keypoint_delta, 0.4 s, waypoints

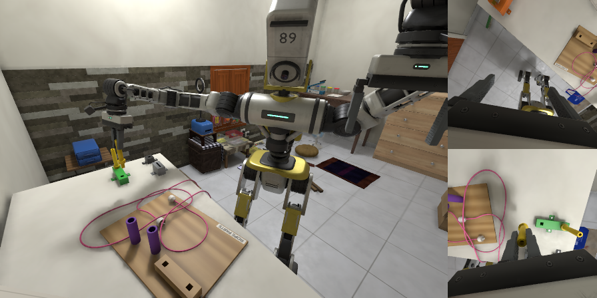R -392 319 684, -9 98 -15, -86 0 51, 16. L 294 117 331, 0 100 0, -90 0 43, 110. Base. Camera 526, 1 43 90, 100 -2 0

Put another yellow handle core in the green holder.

R458550552484500511512500496 L500500500 B500500500
